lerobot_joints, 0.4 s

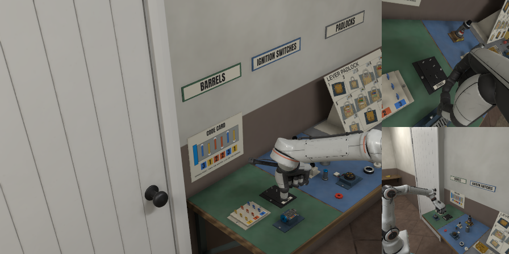R joints -22 4 110 -57 68 68, 582 101 63, -3 4 -100, 69 -72 -5, 0, tips 24 57 155, 26 75 157, 9 63 91, -14 60 82, -31 59 74. Torso joints 338. Base. Camera -526 939 1144, 79 -36 -49, -45 -89 -8
{"j1.pos": -22.2, "j2.pos": 3.8, "j3.pos": 109.9, "j4.pos": -56.6, "j5.pos": 68.2, "j6.pos": 67.8, "grip.pos": 0, "thumb_x.pos": 24.2, "thumb_y.pos": 56.7, "thumb_z.pos": 154.7, "index_x.pos": 26.4, "index_y.pos": 75.1, "index_z.pos": 156.7, "middle_x.pos": 9.0, "middle_y.pos": 62.6, "middle_z.pos": 91.4, "ring_x.pos": -14.4, "ring_y.pos": 59.5, "ring_z.pos": 82.1, "little_x.pos": -30.8, "little_y.pos": 58.6, "little_z.pos": 74.3, "t1.pos": 337.8, "forward.pos": 0.0, "left.pos": 0.0, "turn_left.pos": 0.0}

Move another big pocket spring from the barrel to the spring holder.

{"j1.pos": -19.1, "j2.pos": 0.6, "j3.pos": 114.6, "j4.pos": -52.6, "j5.pos": 52.6, "j6.pos": 57.4, "grip.pos": 0, "thumb_x.pos": 25.4, "thumb_y.pos": 60.9, "thumb_z.pos": 153.0, "index_x.pos": 27.6, "index_y.pos": 70.9, "index_z.pos": 154.4, "middle_x.pos": 8.9, "middle_y.pos": 62.6, "middle_z.pos": 91.3, "ring_x.pos": -14.7, "ring_y.pos": 59.8, "ring_z.pos": 82.1, "little_x.pos": -30.2, "little_y.pos": 58.6, "little_z.pos": 74.1, "t1.pos": 337.8, "forward.pos": 0.1, "left.pos": 0.0, "turn_left.pos": 0.0}
